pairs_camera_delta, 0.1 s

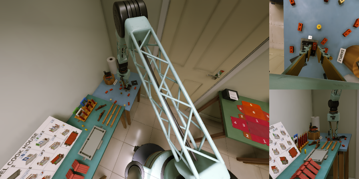R -113 -52 1128, 0 57 82, -94 -28 20, 26. Camera 944, 0 -57 -82

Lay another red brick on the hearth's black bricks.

position x=+0 y=-7 z=-10
